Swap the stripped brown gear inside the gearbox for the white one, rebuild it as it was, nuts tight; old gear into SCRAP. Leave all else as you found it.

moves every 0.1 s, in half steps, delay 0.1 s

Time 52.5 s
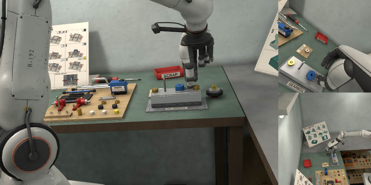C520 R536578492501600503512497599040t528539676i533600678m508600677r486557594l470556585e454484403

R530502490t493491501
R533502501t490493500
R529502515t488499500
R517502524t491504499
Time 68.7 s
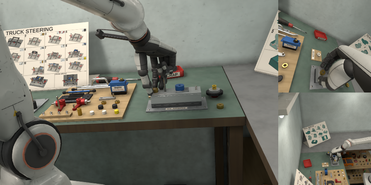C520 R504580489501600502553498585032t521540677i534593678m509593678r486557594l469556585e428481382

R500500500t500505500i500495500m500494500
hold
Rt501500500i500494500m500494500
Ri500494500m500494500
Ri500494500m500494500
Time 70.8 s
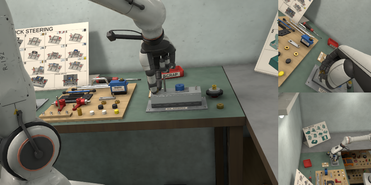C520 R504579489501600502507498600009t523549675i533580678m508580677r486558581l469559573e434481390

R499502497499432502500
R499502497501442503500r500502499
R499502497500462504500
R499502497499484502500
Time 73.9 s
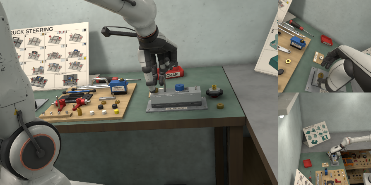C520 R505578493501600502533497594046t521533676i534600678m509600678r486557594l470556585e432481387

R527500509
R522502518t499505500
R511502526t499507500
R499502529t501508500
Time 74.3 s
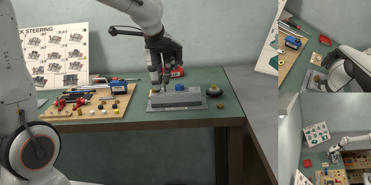C520 R509578495501600502533498594051t521527677i534600678m509600678r486557594l470556585e436481391

R485500526t504509499
R471500517t506506499
R467500503t508503500
R466500492t509498501
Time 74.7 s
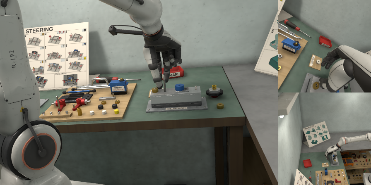C520 R508578501501600502532498595040t516539675i534600678m509600678r486557594l470556585e437481393

R479500480t504496501
R488500471t502494501
R502502470t500491502
R514502473t497491501
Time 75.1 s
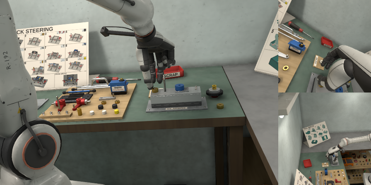C520 R504578499501600503533497594038t526541675i534600678m509600678r486557594l470556585e433481389

R525502481t495491501
R531502491t492492501
R533502506t491497500
R527500518t492502500
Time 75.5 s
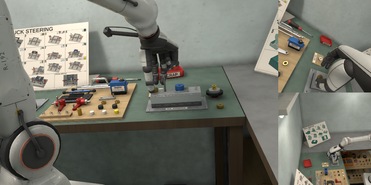C520 R507578494501600503533497594052t526527677i534600678m509600678r486557594l470556585e433481389

R512498524t495506499
R499498529t499509499
R485498526t502510499
R475500519t506510500
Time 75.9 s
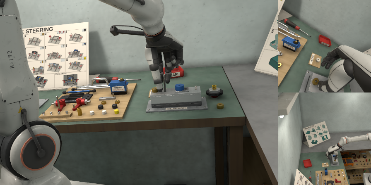C520 R510578498501600502533498594053t514526677i534600678m509600678r486557594l470556585e437481393

R469500504t509506500
R465502493t513503501
R472502481t513496501
R487502473t508493501
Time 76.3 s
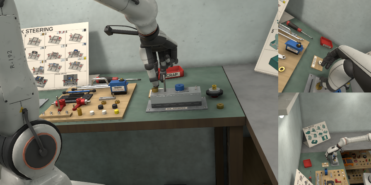C520 R505578500501600502532497595037t519541675i534600678m509600678r486557594l470556585e435481391

R502502470t504489502
R515500471t500490502
R525500481t496491502
R530500493t493494501
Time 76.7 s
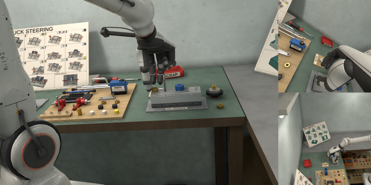C520 R504578495501600503533497594043t530535676i534600678m509600678r486557594l470556585e432481388

R530500507t491498500
R525500517t491503499
R514500525t494508499
R501498530t498510499
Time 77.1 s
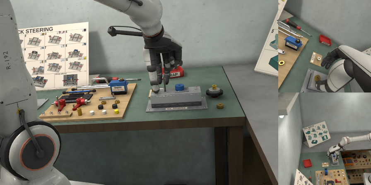C520 R510578495501600502533498594056t520523678i534600678m509600678r486557594l470556585e435481391

R486498527t502511499
R474498520t506511499
R468500506t509507499
R465500493t512503500
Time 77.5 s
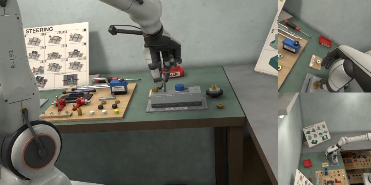C520 R509578501502600502532498595044t511535676i534600678m509600678r486557594l470556585e437481393

R473500482t512496502
R487500473t507493502
R500502469t504490502
R515502471t499489502
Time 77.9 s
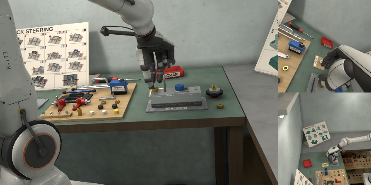C520 R503578498501600503533497594036t526542675i534600678m509600678r486557594l470556585e433481389

R525500481t496490502
R530500493t493492501
R533500506t491497500
R527498518t491503499
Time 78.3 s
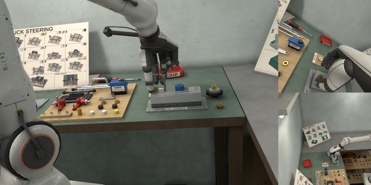C520 R507578494501600503533497594052t528527678i534600678m509600678r486557594l470556585e433481389

R513498527t494507499
R501498530t498510499
R486498527t502511499
R475498519t506511499
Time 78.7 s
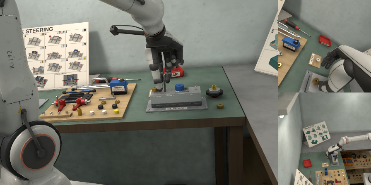C520 R510578498501600502533498594054t515525677i534600678m509600678r486557594l470556585e437481393

R468500506t509507500
R465500493t512502501
R472500481t513495502
R487500473t507492502
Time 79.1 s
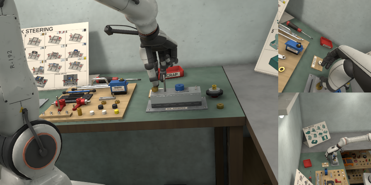C520 R505578500501600502532497595036t519542675i534600678m509600678r486557594l470556585e435481391

R502500470t503491502
R515500474t499493501
R526500484t497495500
R531498496t495498500
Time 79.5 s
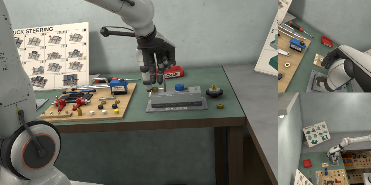C520 R504578495501600503533497594046t528532677i534600678m509600678r486557594l470556585e432481388

R529498508t494502500
R521498520t496505499
R511500526t498508499
R498498530t501509499
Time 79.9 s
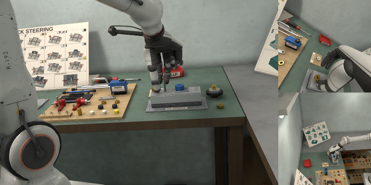C520 R510578495501600502533497594053t519526677i534600678m509600678r486557594l470556585e435481391

R485498526t504507500
R473498518t505503500
R469500504t507499500
R469500491t504496501
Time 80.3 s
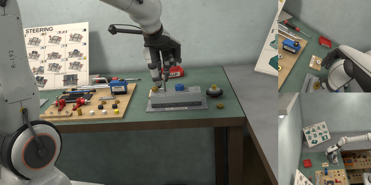C520 R508578501501600502533497594040t519539676i534600678m509600678r486557594l470556585e437481393

R479498480t503493501
R489500472t500492501
R503500472t498493501
R515500474t496495501
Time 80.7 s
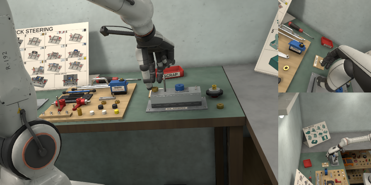C520 R503578498501600503533497594043t526535676i534600678m509600678r486557594l470556585e433481389

R514498473t496497500
R502498470t495500500
R495498475t498501500
R495498488t499502500
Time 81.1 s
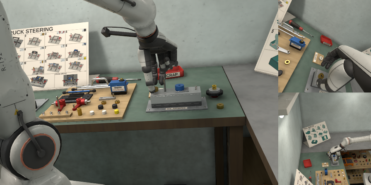C520 R505578492501600503533497594049t522530677i534600678m509600678r486557594l470556585e431481386

R499498497t500503500
hold
hold
R504500509
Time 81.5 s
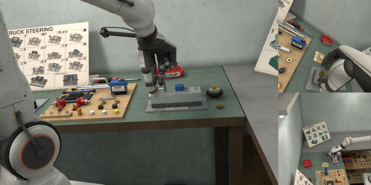C520 R504577490501600503533497594046t521533677i534600678m509600678r486557594l470556585e430481385

R509500522
R517500524
R524500515
R526498511t501503499
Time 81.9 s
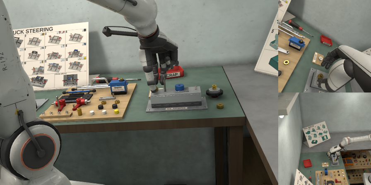C520 R506578494501600502533498594048t521530677i534600678m509600678r486557594l470556585e433481388

R520500517t501506499
R510500525t502507499
R496500529t504506499
R483498525
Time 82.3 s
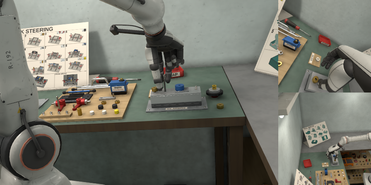C520 R511578497501600502533498595047t518531677i534600678m509600678r486557594l470556585e437481392

R472500515t505501500
R468500502t505497501
R471500492t502496501
R479500480t501494501
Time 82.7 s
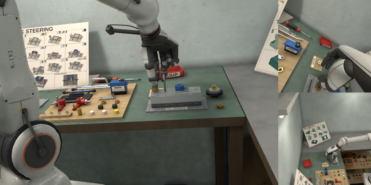C520 R506578501501600502533498594040t523539675i534600678m509600678r486557594l470556585e436481392

R489500472t499493501
R504498471t498494501
R515498474t496495501
R515500476
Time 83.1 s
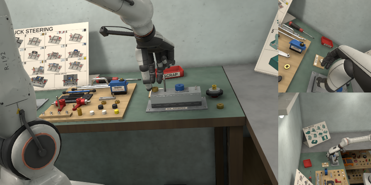C520 R503578496501600503533497594046t526533677i534600678m509600678r486557594l470556585e432481388

R506504476t495501500
R496506478
R491504478t499503499
R495502484
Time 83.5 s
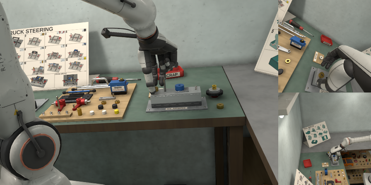C520 R505579491501600503533497594048t521530677i534600678m509600678r486557594l470556585e431481386

R497500492t501501500
hold
hold
Rt500501500i500499500
Rt500506500i500495500m500496500
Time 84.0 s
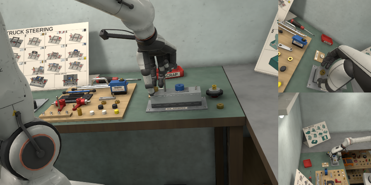C520 R504579489501600503533497594046t521532677i534600678m509600678r486557594l470556585e429481385

Ri500495500
Rt500505500i500494500m500495500
Rt500505500i500494500m500496500
Rt500504500i500494500m500496500
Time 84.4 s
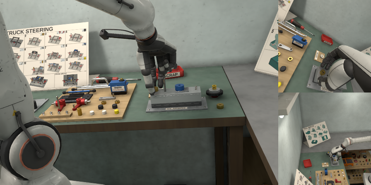C520 R504579489501600503533497594035t522538677i534594678m509596678r486557594l470556585e429481385

Rt500505500i500494500m500496500
Rt500504500i500494500m500496500
Rt500505500i500494500m500496500
Rt500505500i500494500m500496500
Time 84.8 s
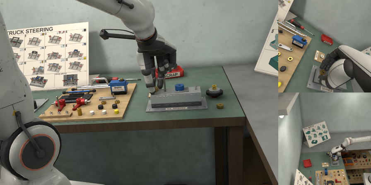C520 R504579489501600503533497594023t522544677i534586678m509591678r486557594l470556585e429481385

Rt499505500i500494500m500495500
Rt499505500i500494500m500495500
Rt500500499i500499499m500495500
Rm500495500
